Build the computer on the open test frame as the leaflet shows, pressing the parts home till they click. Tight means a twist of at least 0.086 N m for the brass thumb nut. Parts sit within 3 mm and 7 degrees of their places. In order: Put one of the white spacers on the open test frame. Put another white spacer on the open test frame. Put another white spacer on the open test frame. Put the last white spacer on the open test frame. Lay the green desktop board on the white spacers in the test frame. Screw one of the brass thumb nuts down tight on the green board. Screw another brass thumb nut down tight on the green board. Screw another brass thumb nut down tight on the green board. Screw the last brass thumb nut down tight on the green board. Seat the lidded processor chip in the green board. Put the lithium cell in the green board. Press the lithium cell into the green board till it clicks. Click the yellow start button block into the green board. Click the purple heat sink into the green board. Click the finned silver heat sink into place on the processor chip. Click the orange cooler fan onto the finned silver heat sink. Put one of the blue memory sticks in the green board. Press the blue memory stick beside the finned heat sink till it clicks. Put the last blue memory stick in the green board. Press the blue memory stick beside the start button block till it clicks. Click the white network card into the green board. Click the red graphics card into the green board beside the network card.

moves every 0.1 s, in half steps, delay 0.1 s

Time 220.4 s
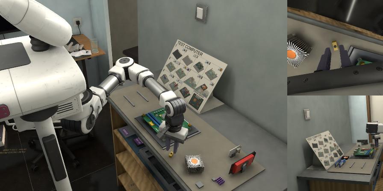C534 R528699439500600500413500550022e477637514

R500526500500498500500
R500530500
R500526500
R500516500
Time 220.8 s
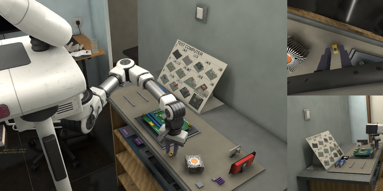C534 R528704439500600500413500549022e477639514

hold
hold
R500498500500500500477
hold
R500500500
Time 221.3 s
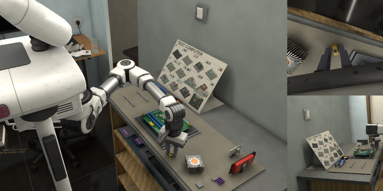C534 R528705439500600500413500549022e477640514

hold
hold
hold
hold
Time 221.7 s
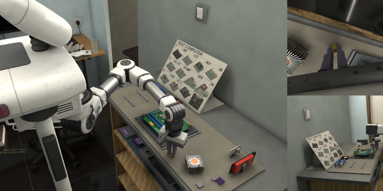C534 R528705439500600500413500549010e477640514

hold
R498480503500498500500
R494458511500494500500
R485442536500476500500
R472440564500458500500
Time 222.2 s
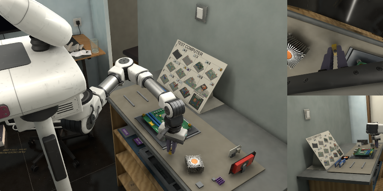C534 R527699441500600500411500546010e476638515

R461454591500442500500e394482537
R452474606500430500500
R450490612499424502500
R450498612502426501500
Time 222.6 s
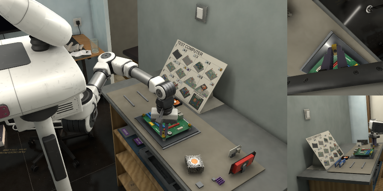C534 R518691460500600500400500503010e455634522

R453506608502430501500
R457512596502438501500
R470516570500454500500
R481518541500472500500
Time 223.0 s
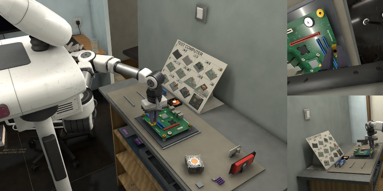C534 R509693481500600500410500457010e431634524

R491514518
hold
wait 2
R501502498
R503506500501498498500
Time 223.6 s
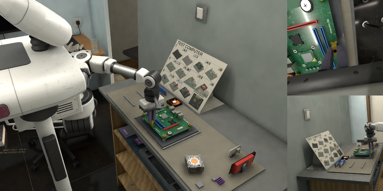C534 R508695485500600500414500450010e425635523

R503508500
R500508500
R500506500
R500506500
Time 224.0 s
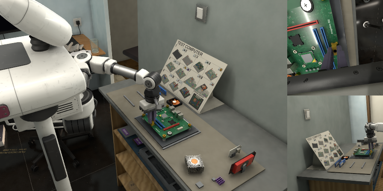C534 R508696485501600500414501449010e426635524

R500506500
hold
R500500500
hold
hold
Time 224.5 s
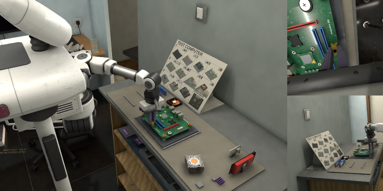C534 R508697485501600500414500449010e426636524

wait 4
R500504500
R500508500
R500512500
R500516500
R500520500
R500524500
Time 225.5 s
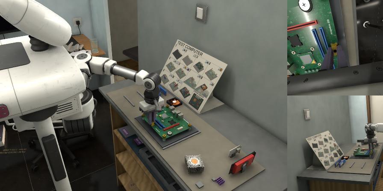C534 R508697485501600500414501449010e426636524

R500528500
R502502501
hold
hold
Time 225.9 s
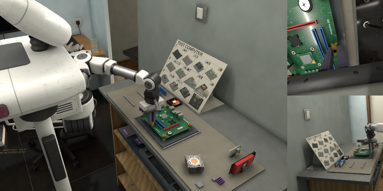C534 R508697485500600500414500449010e426636524

hold
hold
hold
R500500500
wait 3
R500500500500500500510
R500500500500500500507
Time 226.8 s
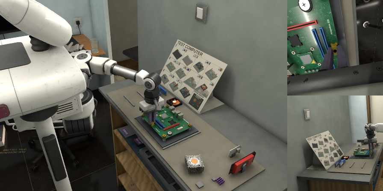C534 R508697485501600500414500449010e425636524

hold
hold
hold
hold
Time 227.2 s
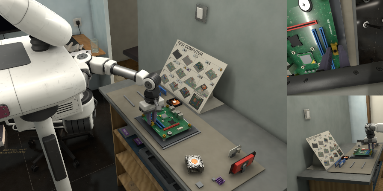C534 R508697485501600500414500449017e425636524

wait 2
R501482498
R507466490
R531466463
R556480432500500500516
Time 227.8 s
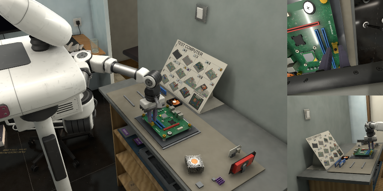C534 R509693483501600500414501449017e426634523

R572490412
R577494405
R578496401500498500500
R578498401
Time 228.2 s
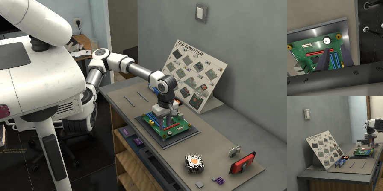C534 R524691465500600500414500449033e449630522

R579498402
R578498404
R579500402500498500500
R579502402
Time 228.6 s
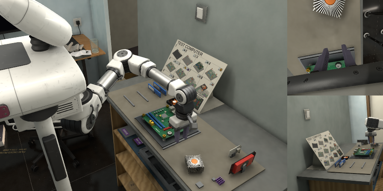C534 R540690444500600500415500448033e476627513

R579504402
R578506404
R578510404500498497500
R577514405
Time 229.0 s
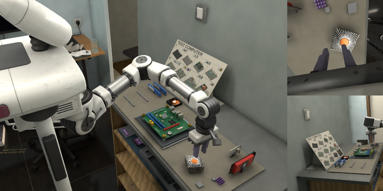C534 R556691424499600500415499447033e498627497

R571520413
R562526424
R543532450
R525532474
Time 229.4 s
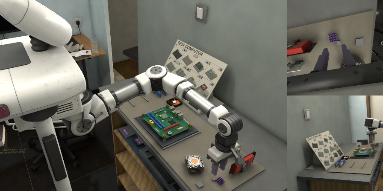C534 R570696406500600500416500446033e512631478

R510520493
R504506498
hold
hold
R499514502
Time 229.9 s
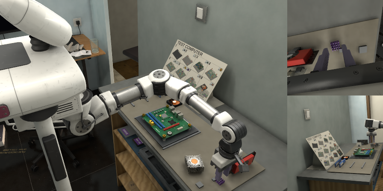C534 R572699404500600500416500446033e515634474

R497526500500498500500
R497530500
R498524499
R500514500
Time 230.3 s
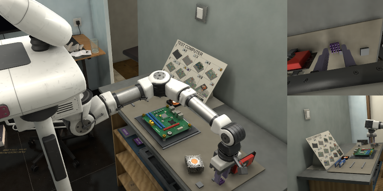C534 R572703404500600500416500446033e515636475

R500506500
hold
R500500500500500500466
hold
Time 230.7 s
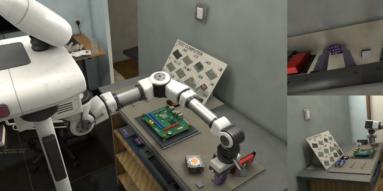C534 R572705404500600500416500446033e516637475

hold
hold
hold
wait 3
R499482502
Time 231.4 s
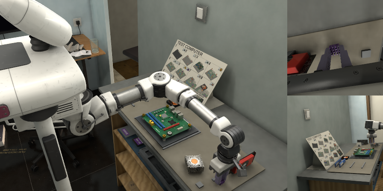C534 R572705404500600500416500446022e516637475

R498462506
R488446526
R476442552
R462452579500502500500
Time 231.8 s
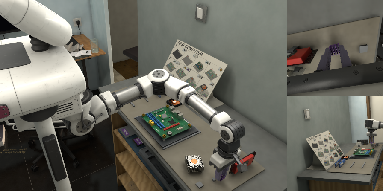C534 R571698406500600500416500446022e514633477

R456466595
R453478602
R450486605500502503500e428496578
R450492605e422500576
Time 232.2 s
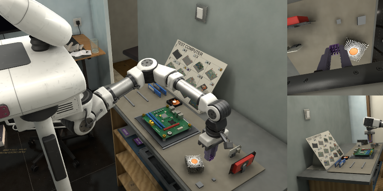C534 R562691425501600500415501447022e502628493

R452496606e420500569
R450498605e416502564
R450500605
R450502605500502500500
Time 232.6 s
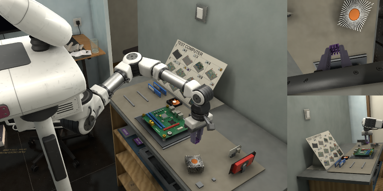C534 R552689447500600500415500447022e484628508

R451502604
R451506604502502501500
R453508605
R455514596
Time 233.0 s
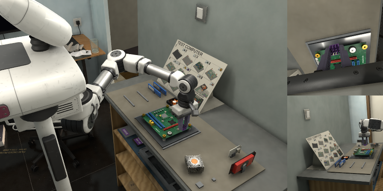C534 R542690469501600500414500448022e465629518

R461516581
R474520558500502500500
R486520535
R494512515
